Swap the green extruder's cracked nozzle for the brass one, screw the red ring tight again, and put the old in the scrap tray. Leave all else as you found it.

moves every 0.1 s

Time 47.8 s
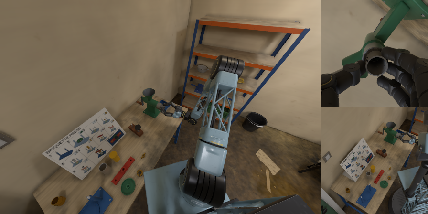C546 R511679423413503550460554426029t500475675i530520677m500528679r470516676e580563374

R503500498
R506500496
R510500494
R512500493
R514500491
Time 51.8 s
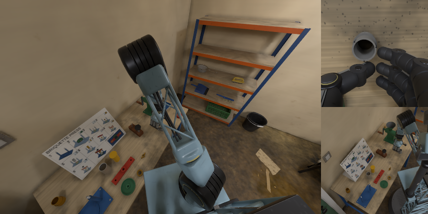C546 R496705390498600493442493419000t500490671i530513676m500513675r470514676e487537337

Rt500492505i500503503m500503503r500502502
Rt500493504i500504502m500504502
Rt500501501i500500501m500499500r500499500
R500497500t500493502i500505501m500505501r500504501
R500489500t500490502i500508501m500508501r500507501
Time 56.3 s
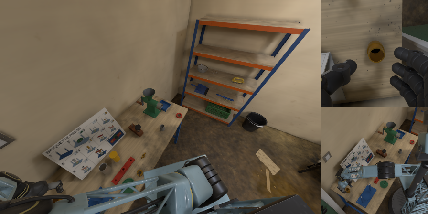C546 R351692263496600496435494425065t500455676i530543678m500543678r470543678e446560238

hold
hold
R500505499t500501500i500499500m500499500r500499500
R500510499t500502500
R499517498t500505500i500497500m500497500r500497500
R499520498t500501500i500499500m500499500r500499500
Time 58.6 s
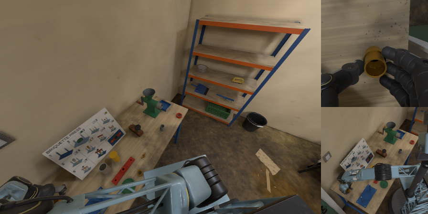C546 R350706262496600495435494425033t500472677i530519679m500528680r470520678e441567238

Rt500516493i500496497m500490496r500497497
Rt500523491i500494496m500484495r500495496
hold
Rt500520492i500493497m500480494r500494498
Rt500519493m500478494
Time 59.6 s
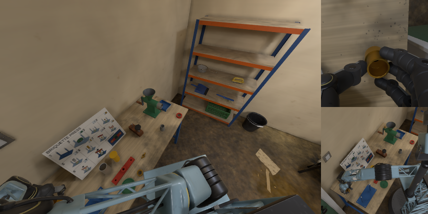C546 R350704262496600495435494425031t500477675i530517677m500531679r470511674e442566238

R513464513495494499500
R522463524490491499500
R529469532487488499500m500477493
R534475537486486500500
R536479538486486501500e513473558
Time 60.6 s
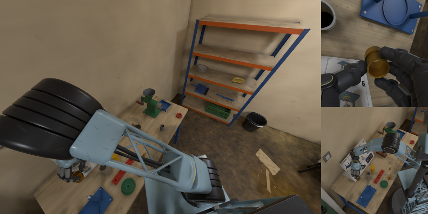C546 R381681293498590456471458414031t500477675i530517677m500531679r470511674e457540283

R541491541488491509500
R542492541490492510500
R543493541491493511500t500518493m500476492
R543493540493494513500
R544493539494496514500
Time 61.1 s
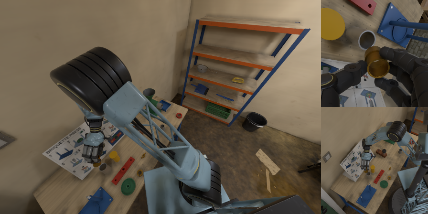C546 R403677313488580441493440420031t500477675i530517677m500531679r470511674e468534304

R543494539496498515500
R544495539497500515500
R544496538499501516500
R545496537500503517500
R545496537501504517500
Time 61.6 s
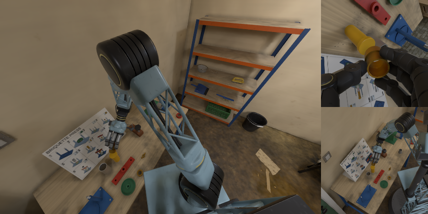C546 R425674333465571439511438422030t500477675i530517677m500531679r470511674e484530321

R545497537502505516500
R545498537504507516500
R545499535504508516500
R546499535505509516500
R546500535505510515500
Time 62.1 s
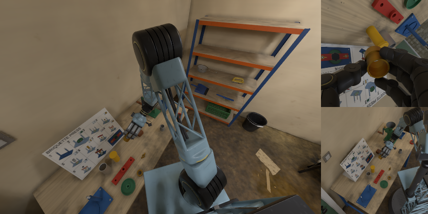C546 R447673353438560450517448416030t500477675i530517677m500531679r470511674e501529335

R546500534506512514500e529506526
R546501534506512514500e528509527
R545501533506513513500
R546502533506514513500
R546501533507514512500
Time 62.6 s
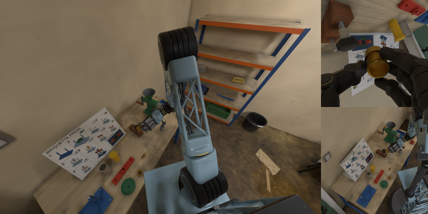C546 R471673371416547473508462408030t500477675i530517677m500531679r470511674e517534350

R546503532507514511500
R545503532507515510500t500517494i500494498m500475491
R545503532507516510500
R545503532507516510500e534523526
R545504532506516511500e534525527
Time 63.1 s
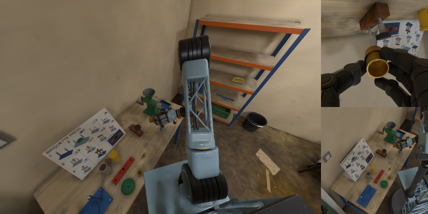C546 R494675389405532503489474404030t500476675i530517677m500530679r470511674e535543363

R543504531506516511500
R542504531507516511500
R540504532507515511500
R538505533507515511500
R532505531506514511500
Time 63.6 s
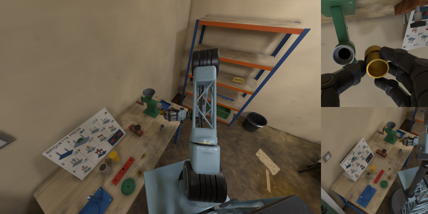C546 R516676407406511531467481408030t500476675i530516677m500530679r470511674e554557375

R524504529505513510500
R512503525504510507500
R501501519503506505500
R497500511
hold
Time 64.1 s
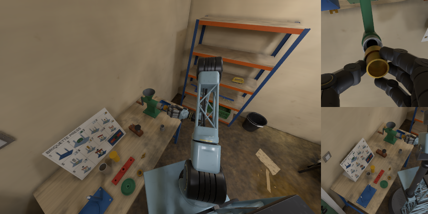C546 R523678418411498545456483412030t500476675i530516676m500530679r470511674e562566380

hold
R499499499500501501500
hold
hold
R500500500
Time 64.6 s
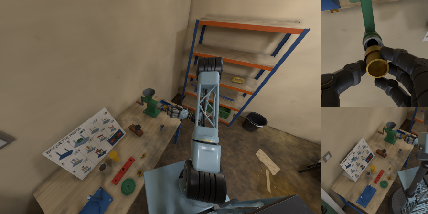C546 R522678419411498546455482412030t500476675i530516676m500530679r470511674e562566380

R498501501
R496502501501500501500i500496499e507503500
R495503502e512504500
R497502502501501501500e514504499
R496502502
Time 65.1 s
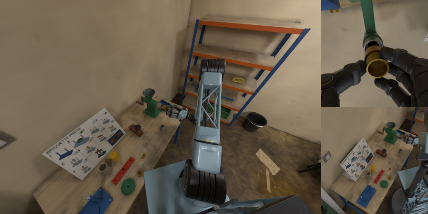C546 R521679420411496546455483412030t500476675i530517677m500530679r470511674e566568380

R495502501500500501500
R495502502500500501500
R496501503
R495501503501501501500
R495501503
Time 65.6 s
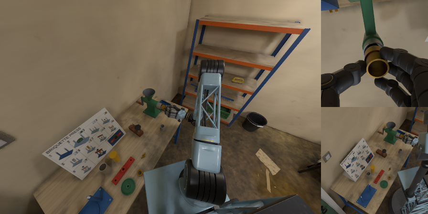C546 R518680421412494547455483413030t500476675i530517677m500530679r470511674e566569381

R495500503
R495499503
R495499502
R495500503
R495500503
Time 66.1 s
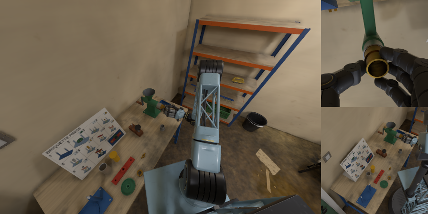C546 R515680423412494547455483413030t500476675i530517677m500530679r470511674e564570381

R495500503
R496500503
R496499503
R495499503
R495499503
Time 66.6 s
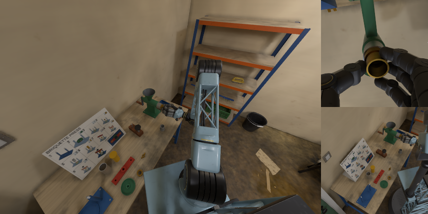C546 R513680424412494547455483413030t500476675i530517677m500530679r470511674e563570382

R495499503
R495499502m500475491
R495500503
R495500503
R495500503
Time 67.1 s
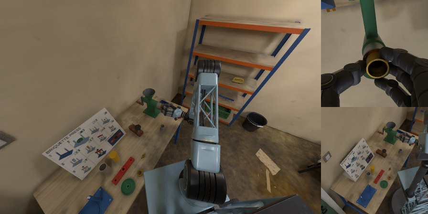C546 R511680426412494547455483413030t500476675i530516677m500530678r470511674e562570382

R495499502
R495499502
R500499500
hold
hold
hold
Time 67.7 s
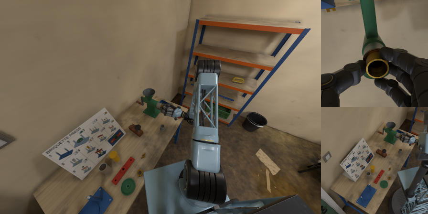C546 R511680426412494547455483413030t500476675i530516677m500530678r470511674e561570382

R499500500
hold
Rt500510497i500498500m500486496
R498499500t500501500i500499500m500498500
Rt500499500i500501500m500501500r500501500
R497499501
Rt500499500i500502500m500501500r500502500
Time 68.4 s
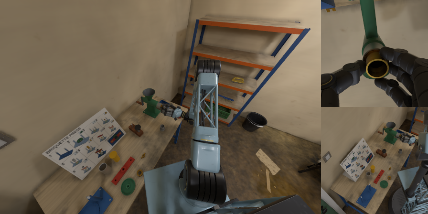C546 R510680426412494547455483413034t500474676i530518677m500531679r470512674e561570382

R499500500r500502500
Rt500496499i500505500m500504499r500505500
Rt500491500i500515501m500507500r500515502
Rt500486500i500518501m500510500r500520503
Rt500490500i500518501m500507500r500518503
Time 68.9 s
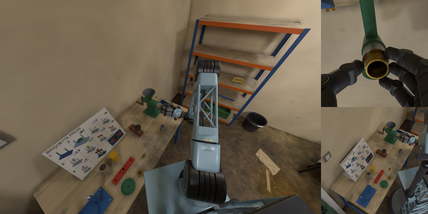C546 R510680426412494547455483413047t500467676i530529677m500537678r470524676e561570382

R501500500t500494500i500508501m500503500
Rt500499500m500499500r500506501
Ri500499500
R501500500i500499500m500497500
Rm500497500
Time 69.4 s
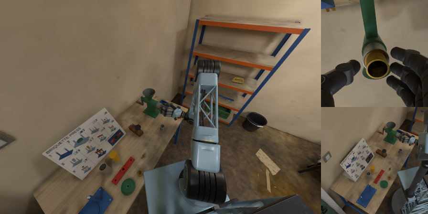C546 R510680426412494547455483413054t500462676i530537678m500539678r470536678e561570382

Rm500497500
hold
hold
R510499493t500496500i500503500m500503500r500504500
R520500487500499499500t500493500i500507500m500507500r500507500
R528500486499498495500t500490500i500510500m500510500r500510500
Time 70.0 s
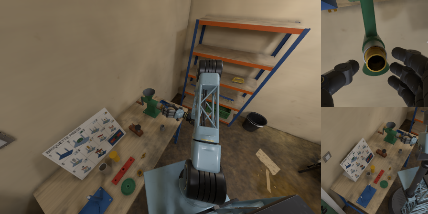C546 R516680423411495546455483412059t500458676i530540678m500540678r470540678e563570382

R530502489498497490500t500488500i500512500m500511500r500512500
R527503493497496486500m500509500
R524504498496495483500
R520504502496494481500
R519505504496494481500
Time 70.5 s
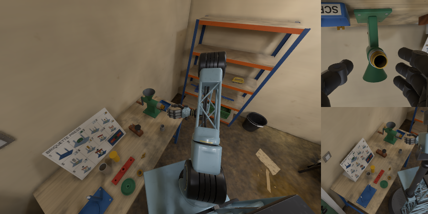C546 R529683420411523539459490410079t500448676i530550678m500550678r470550678e562559375

R521506506496494481500
R524508509496493481500
R525508509496494481500
R524507509496496481500
R519505508496498480500
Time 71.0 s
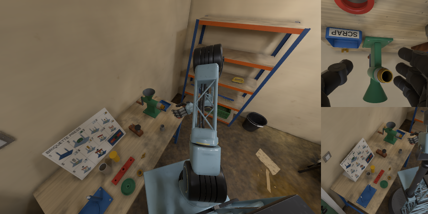C546 R541687424420553528465496406079t500448676i530550678m500550678r470550678e553551370

R513503506496498480500
R509502504496499480500
R507501504496499480500
R505500504495499480500
R504500504495498480500
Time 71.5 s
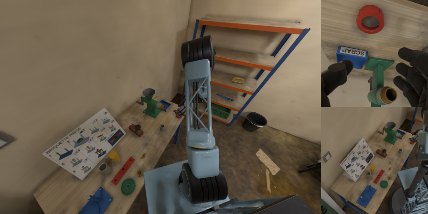C546 R546689426443579521467501406079t500448676i530550678m500550678r470550678e539543364

R503501503495498480500
R503502503494498480500
R502503503494498481500
R502504503494497481500
R502505503494497481500
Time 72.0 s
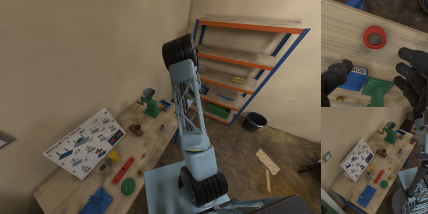C546 R549690428471595510472502404079t500448676i530550678m500551678r470550678e521541359

R501506503493497481500
R501509502493497482500
R501511502494498484500
R500513501496498488500
R499514501497499492500
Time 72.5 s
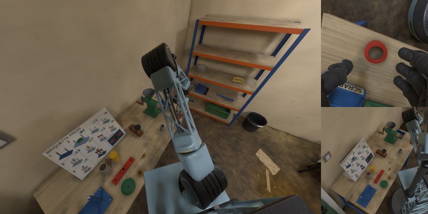C546 R551695429497600500476499403079t500448676i530550678m500551678r470550678e501549359

R500511500
R500505499499500498500
R500500499
hold
hold
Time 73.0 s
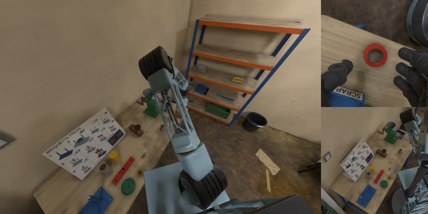C546 R551697429500600499476499403079t500448676i530550678m500551678r470550678e498552360

hold
hold
R499500500
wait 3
R500506500t500501500
R500512500t500504500i500498500m500498500r500498500
R500518500t500502500m500499500r500499500
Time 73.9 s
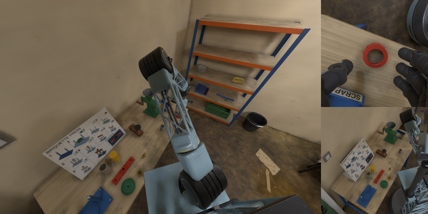C546 R550700429500600499476499403078t500449676i530550678m500550678r470550678e498554362

R500522499t500502500i500499500
R500524499t500499500i500499500m500498500r500499500
R500523500
R500518500
R500512499
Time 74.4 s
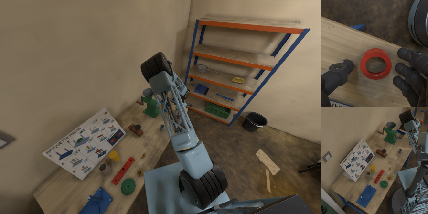C546 R550711429500600498476498403075t500450676i530549678m500548678r470549678e498560367

R500506499
hold
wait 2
Rt500503500i500496500m500496499r500496500
Rt500507500i500493500m500493499r500493500
Rt500510500i500490500m500490500r500490500
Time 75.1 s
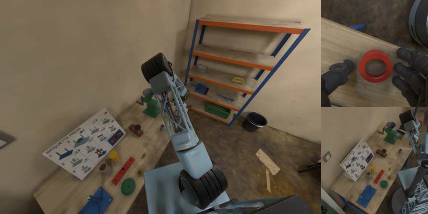C546 R550713429500600499476499403071t500451676i530546678m500545678r470546678e498561368

Rt500512500i500489500m500489500r500489500
Rt500512500i500488500m500488500r500488500
Rt500512500i500488500m500502500r500488500
Rt500499500i500488500r500488500
Ri500488500r500488500
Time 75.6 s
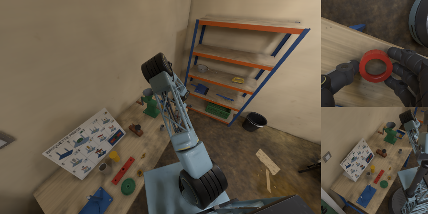C546 R550713429500600499476499403057t500462676i530529678m500542678r470529678e498561368

Rt500501500i500497500m500499500r500497500
Rt500513497i500500499m500494499r500500499
Rt500523494i500498498m500490498r500498498
Rt500527492i500492497m500487498r500492497
Ri500490497m500486498r500490497
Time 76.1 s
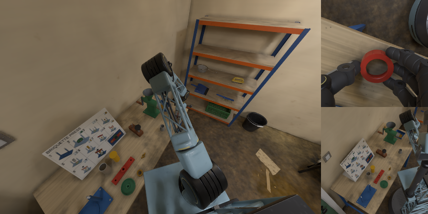C546 R550713429500600499476499403054t500465675i530528678m500542678r470528678e498561368

Ri500488496m500484497r500488496
Rm500483497
hold
Ri500489497r500489497
R501496500
R501491500
R500483500502499502500
